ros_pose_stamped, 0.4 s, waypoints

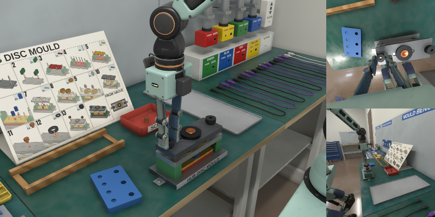R 402 93 123, 0 0 -100, -1 -100 0, 27. Base. Camera -21 633 561, 56 -69 -46, -77 -63 0
pose: {position: {x: 0.4021, y: 0.0931, z: 0.1234}, orientation: {x: -1.000, y: 0.006, z: 0.001, w: 0.000}}
gripper: {position: 0.0268}
base: {forward: 0.0000, left: 0.0000, turn_left: 0.000}

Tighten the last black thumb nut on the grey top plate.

pose: {position: {x: 0.4022, y: 0.0930, z: 0.1235}, orientation: {x: -0.882, y: 0.472, z: 0.000, w: 0.001}}
gripper: {position: 0.0180}
base: {forward: -0.0001, left: 0.0001, turn_left: 0.000}
